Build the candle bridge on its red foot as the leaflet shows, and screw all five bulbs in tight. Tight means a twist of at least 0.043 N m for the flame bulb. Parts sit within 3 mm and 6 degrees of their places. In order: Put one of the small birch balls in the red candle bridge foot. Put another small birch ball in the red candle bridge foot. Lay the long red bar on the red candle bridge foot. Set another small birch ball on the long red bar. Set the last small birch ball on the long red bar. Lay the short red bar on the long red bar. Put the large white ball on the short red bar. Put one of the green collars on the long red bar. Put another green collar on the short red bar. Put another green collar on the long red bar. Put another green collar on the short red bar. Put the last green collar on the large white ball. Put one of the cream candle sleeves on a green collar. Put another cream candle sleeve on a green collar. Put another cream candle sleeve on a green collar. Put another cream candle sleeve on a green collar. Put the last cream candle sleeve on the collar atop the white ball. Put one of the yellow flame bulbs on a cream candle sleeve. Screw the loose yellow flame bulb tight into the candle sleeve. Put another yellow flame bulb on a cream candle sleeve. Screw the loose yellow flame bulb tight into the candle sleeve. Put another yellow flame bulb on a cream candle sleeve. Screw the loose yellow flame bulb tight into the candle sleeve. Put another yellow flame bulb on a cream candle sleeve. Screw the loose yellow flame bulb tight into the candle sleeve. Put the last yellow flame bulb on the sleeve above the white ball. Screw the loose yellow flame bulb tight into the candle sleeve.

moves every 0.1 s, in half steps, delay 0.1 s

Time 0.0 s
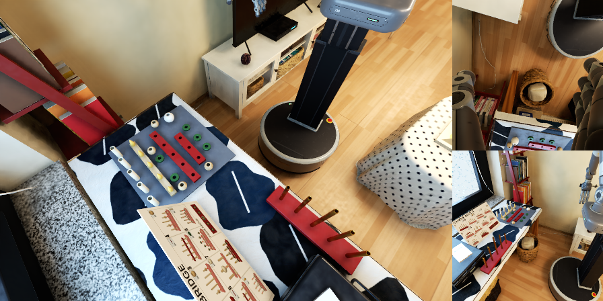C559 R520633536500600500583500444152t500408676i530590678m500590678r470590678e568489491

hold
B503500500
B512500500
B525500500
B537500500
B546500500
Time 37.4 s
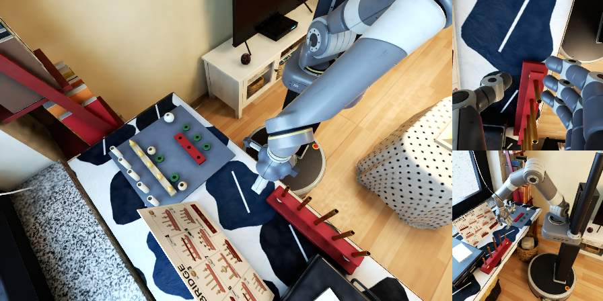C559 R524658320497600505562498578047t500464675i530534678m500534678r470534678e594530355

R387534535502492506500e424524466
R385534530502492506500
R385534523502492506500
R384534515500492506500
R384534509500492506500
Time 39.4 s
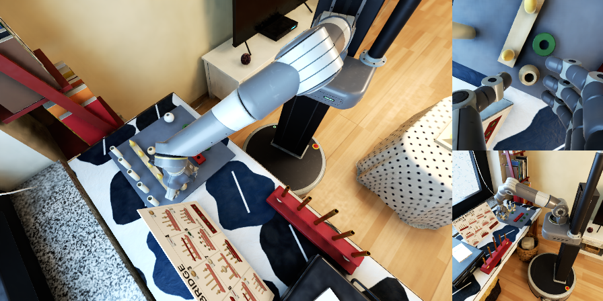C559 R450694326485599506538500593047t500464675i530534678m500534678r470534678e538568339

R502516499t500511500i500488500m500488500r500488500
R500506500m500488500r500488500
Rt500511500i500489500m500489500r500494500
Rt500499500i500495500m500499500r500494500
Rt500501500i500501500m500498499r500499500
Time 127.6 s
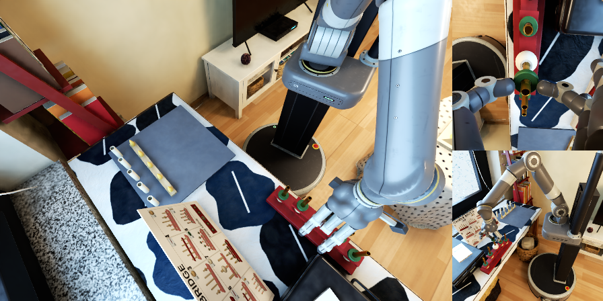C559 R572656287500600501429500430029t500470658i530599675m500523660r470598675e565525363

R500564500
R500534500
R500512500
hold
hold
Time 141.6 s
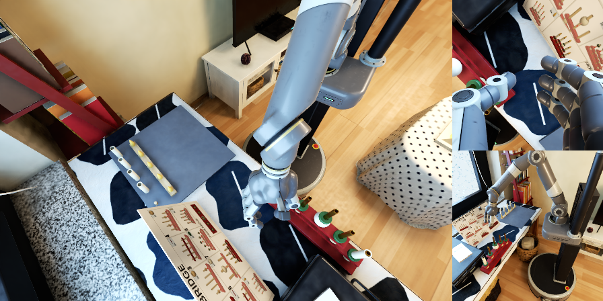C559 R519647288499595469400500501034t500470676i530527678m500527678r470527678e554519379

R388518537501526502500
R388516537498526501500
R387518540500526500500
R387518540500526500500
R388518537500526500500
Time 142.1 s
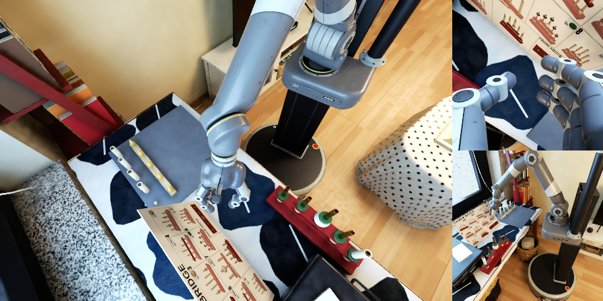C559 R487652299492595470403500526034t500470676i530527678m500527678r470527678e543524378

R388516537500526500500e452526498
R386516538499526503500e452530498
R386518538499526503500e454532496
R388518537500528500500e453538494
R388518537500528500500
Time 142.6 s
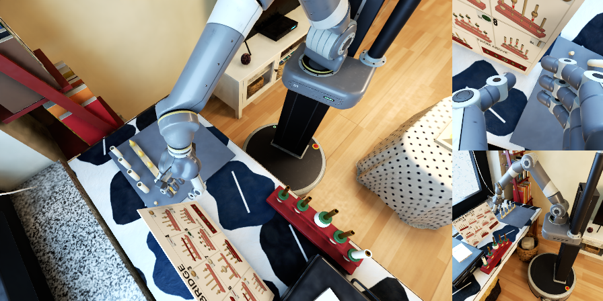C559 R452657310485595474415501552034t500470676i530527678m500527678r470527678e530534377

R388518537499526503500
R388520537499526503500
R390524536500526500500
R392534536500526500500
R399544533499526503500
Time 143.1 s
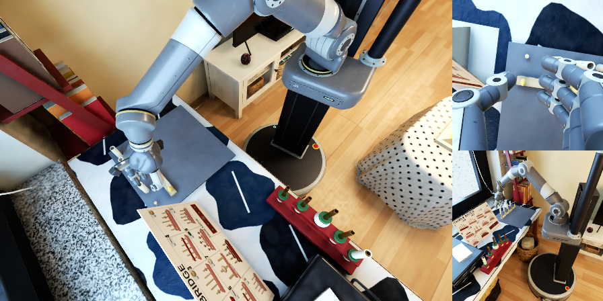C559 R424664319480595478428501570034t500470676i530527678m500527678r470527678e515550374

R424556524499522503500
R452560515499518503500
R477540506499510503500
R496512500499504503500
hold
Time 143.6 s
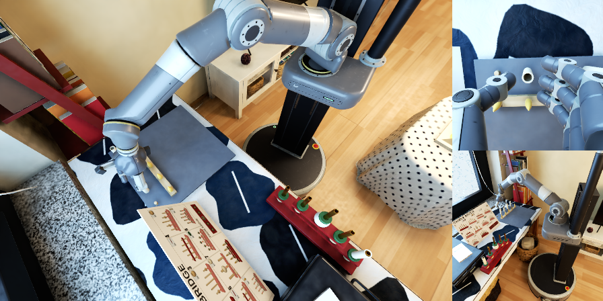C559 R412675323476595480439501579034t500470676i530527678m500527678r470527678e508562372

hold
hold
R500500500
R500522500
R498564501503500501500
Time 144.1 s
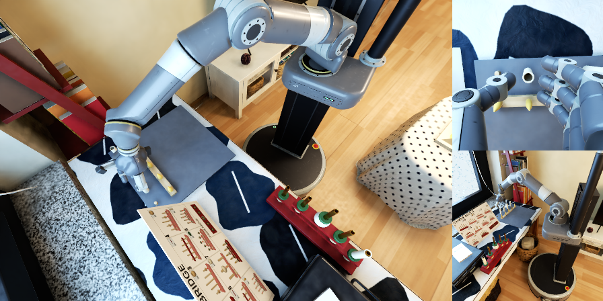C559 R412676323476595480439501579034t500470676i530527678m500527678r470527678e508563372

R498578501
R500556500
R501524502t500509500i500493500m500492500r500492500
R503510501t500512500i500489500m500489500r500489500
R500506500t500512500i500489500m500489500r500489500
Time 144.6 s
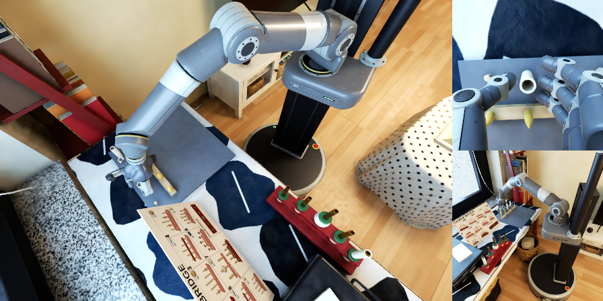C559 R412689324475595481439500579022t500476676i530522678m500522678r470521678e505570370

R500502500t500503499i500499500m500499500r500499500
Rt500501499i500502500m500500499r500502500
Rm500499499
Rt500504499i500498500m500495499r500498500
R500494500
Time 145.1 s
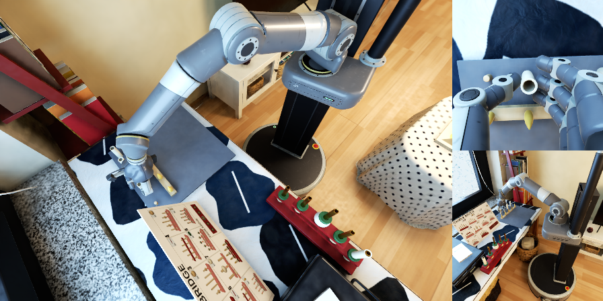C559 R412690324475595481439500579018t500479676i530520678m500521678r470519678e505571370

R500482500
R500462500m500495499
R502442499
R521430494500492500500
R556428486500478500500
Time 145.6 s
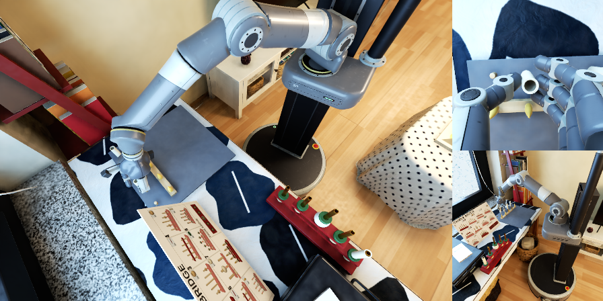C559 R414678323475595480437500577018t500480676i530517678m500521679r470517678e509562371

R587438476502470499500
R605452472502468499500
R612464469502468499500e544428522
R612468469501468497500e542438523
R612470469501468497500
